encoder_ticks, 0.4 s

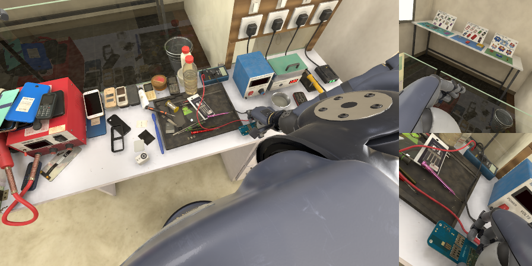R joints 45 94 -113 128 -18 -46 115, 272 -415 25, -1 -2 -100, 96 -26 0, 21, tips 17 21 107, 17 71 108, 6 44 66, -10 42 59, -22 41 53. L joints 69 34 -37 122 46 -86 102, 554 63 505, 33 -75 -57, -93 -37 -6, 96, tips 15 12 123, 21 -106 124, 4 -106 125, -13 -107 122, -28 -104 102. Torso joints 730. Base. Head -35 62. Camera 102 -37 662, 38 -27 -89, -58 -82 0
2565,3113,763,3501,1838,1524,3362,21,17,21,107,17,71,108,6,44,66,-10,42,59,-22,41,53,2833,2429,1625,3431,2569,1066,3208,96,15,12,123,21,-106,124,4,-106,125,-13,-107,122,-28,-104,102,730,0,0,2048,1646,2758

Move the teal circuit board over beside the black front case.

2580,2940,786,3566,1944,1293,3314,6,17,25,106,18,66,107,7,44,66,-10,41,60,-21,41,53,2831,2430,1625,3431,2569,1068,3208,96,15,12,123,21,-106,124,4,-106,125,-13,-107,122,-28,-104,102,730,0,0,2048,1647,2758
